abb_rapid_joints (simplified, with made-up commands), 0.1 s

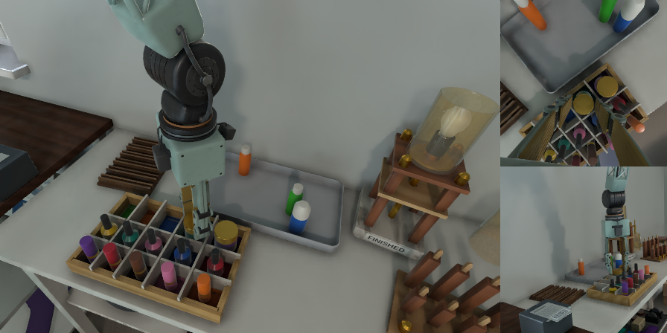R joints -5 42 114 0 24 15, 731 63 84, 0 0 -100, -17 -99 0, 59. Torso joints 76. Base. Camera 556 -288 589, 50 55 -67, 79 -61 9
MoveAbsJ [-5.1,42.3,113.7,0.2,23.7,14.5], v10, fine, tool0;
g_MoveTo 58.9;
Set_torso [76.3];
Set_base [0.0,0.0,0.0];

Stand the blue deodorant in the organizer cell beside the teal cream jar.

MoveAbsJ [-5.1,41.4,113.8,0.2,24.6,14.5], v40, fine, tool0;
Set_base [0.1,-0.1,0.0];
